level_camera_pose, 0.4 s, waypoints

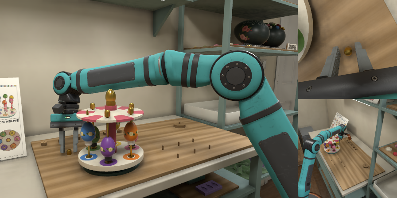R -270 287 711, 5 96 -27, -98 0 -19, 30. Base. Camera 318, 0 16 99, 100 -1 0
R433572428505596473402500481030 B500500500

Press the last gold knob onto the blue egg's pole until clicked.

R433572428506596473402500481000
